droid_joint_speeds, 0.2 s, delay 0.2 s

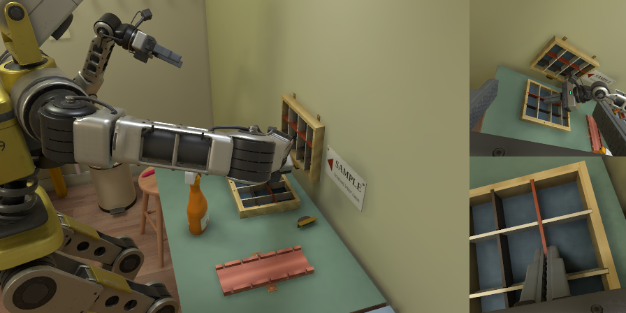R joints 78 40 -105 79 -75 39 -39, 533 -144 24, 20 47 -86, 92 -39 0, 2. L joints 36 38 -10 137 -118 83 42, 431 128 334, 66 -59 -45, -43 -80 41, 110. Torso joints 311. Base. Camera -51 -844 666, 48 70 -52, 81 -58 -3

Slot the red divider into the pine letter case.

[0.06, 0.04, 0.00, 0.07, -0.01, 0.04, 0.05, 0.72, 0.00, 0.00, 0.00, 0.00, 0.00, 0.00, 0.00, 0.00, 0.001, 0.000, 0.000, 0.00]
